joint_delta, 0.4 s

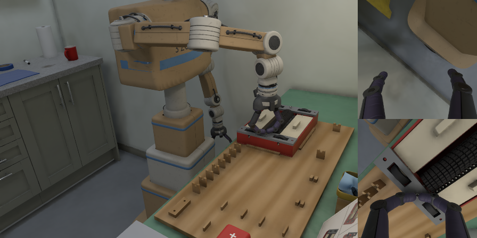R joints 94 3 -111 61 -73 12 106, 463 -132 889, 0 0 -100, 72 69 0, 3, tips 0 -10 130, 0 9 131. L joints -17 12 -16 40 -4 -14 60, 47 333 463, 9 0 -100, -76 -65 -6, 126, tips 0 75 146, 0 -74 147. Torso joints 528. Base. Camera 754 -1030 1409, -53 73 -43, 83 55 -9

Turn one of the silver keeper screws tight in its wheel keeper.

R494499514488487493932497t500512491i500478483 L497501501506500497500500t500500500i500500500 B500500500
